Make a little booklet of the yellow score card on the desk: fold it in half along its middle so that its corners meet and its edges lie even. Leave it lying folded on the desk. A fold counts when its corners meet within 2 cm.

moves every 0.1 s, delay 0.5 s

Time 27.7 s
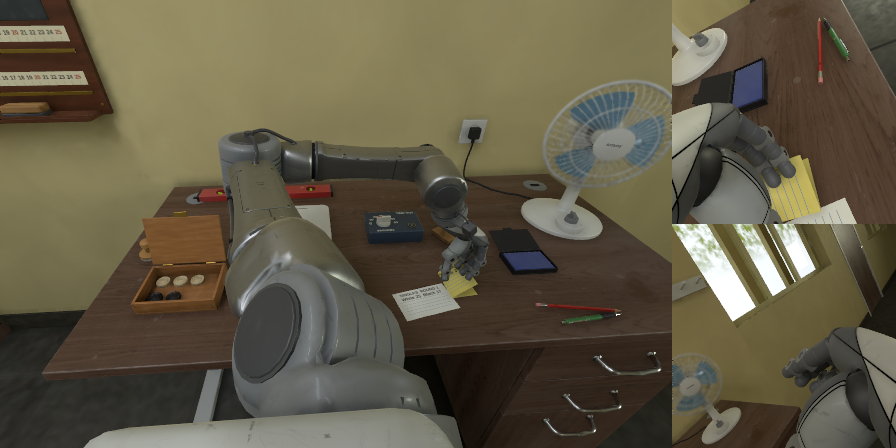C535 R644552238475538589594486532104t509490633i525612635m507613635r489613631e595597135 L569623374486598487409482462042t514478634i525420636m506420635r489420631e467559376

Re499500501 L489508505500509500500e499470500
L493506503500506500500e508452503
L498502500500502500500e507471502
hold
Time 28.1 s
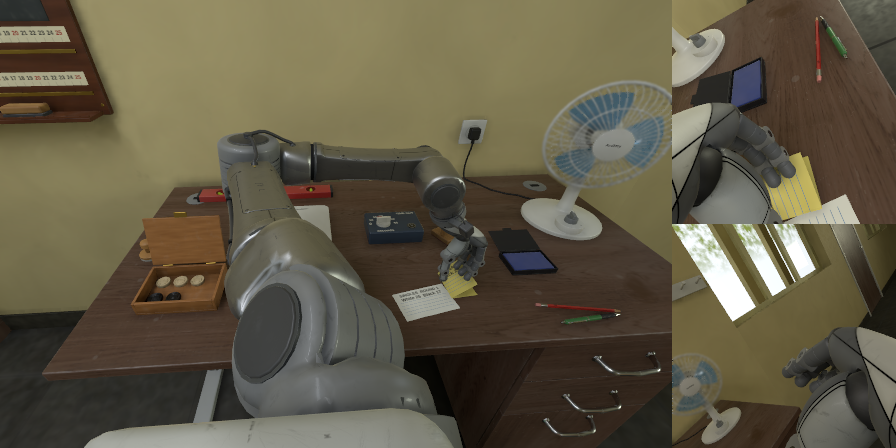C535 R644552238475538589594486532104t509490633i525612635m507613635r489613631e595598135 L568624375486598488407482467042t514478634i525420636m506420635r489420631e465561376

L499499499
hold
hold
L499499499
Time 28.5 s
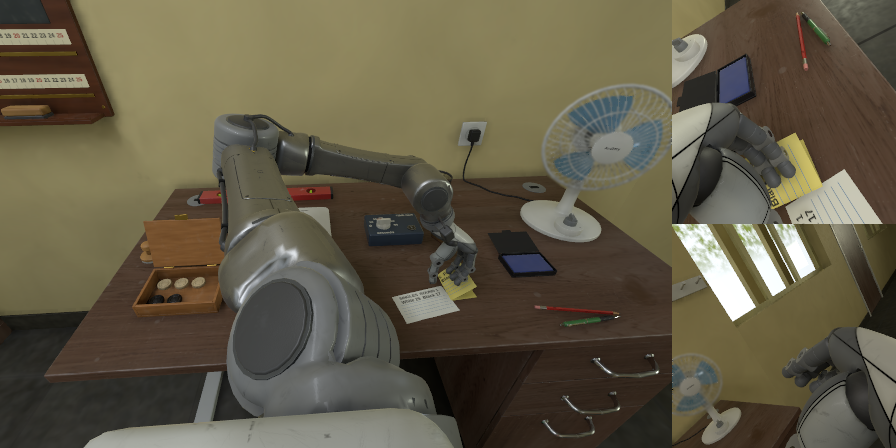C535 R644554238475538589594486532104t509490633i525612635m507613635r489613631e594599135 L565628377484598489405482475042t514478634i525420636m506420635r489420631e466550376

L499502499
L499505498
L498506498
L498504498
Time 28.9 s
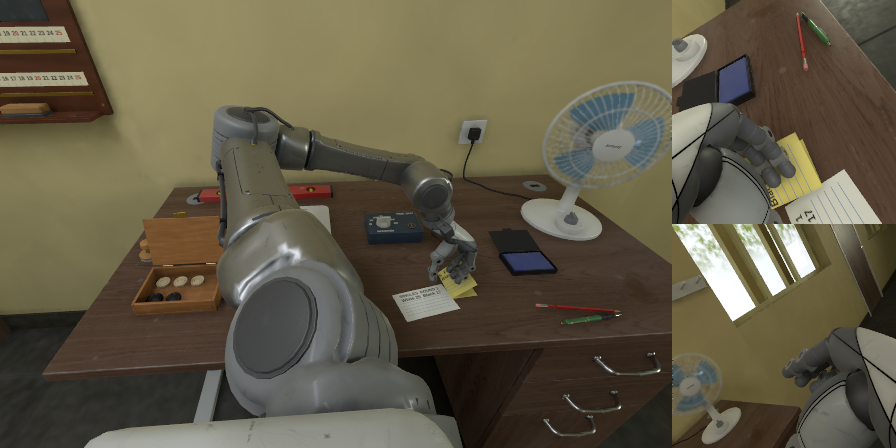C535 R644553238475538589594486532104t509490633i525612635m507613635r489613631e595598135 L565627376485598489405482475042t514478634i525420636m506420635r489420631e466549376

L498503499
L498503499
L499503499
L499502499
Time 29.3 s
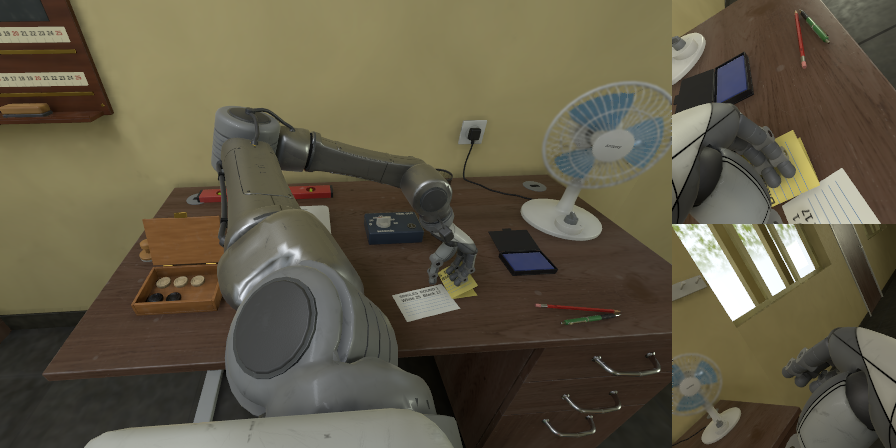C535 R644553238475538589594486532104t509490633i525612635m507613635r489613631e595598135 L565629376484598489405482475042t514478634i525420636m506420635r489420631e466550376

hold
L499499499
hold
hold
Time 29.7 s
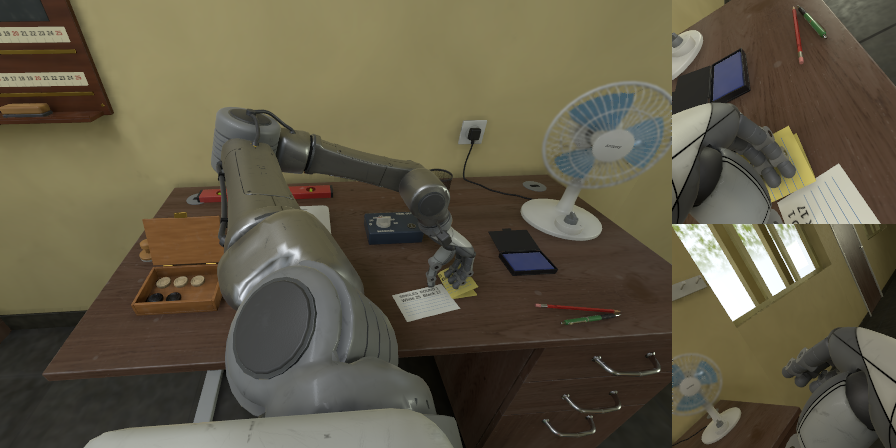C535 R644553238475538589594486532104t509490633i525612635m507613635r489613631e595598135 L565631376484598489405482475042t514478634i525420636m506420635r489420631e466550376

L498497500500498500500
L496495502500496500500e496505499
L495496502500496499500e494509498
L496499501500497499500e494510498
L497503500500498500500e496513499
L500504500e499511500
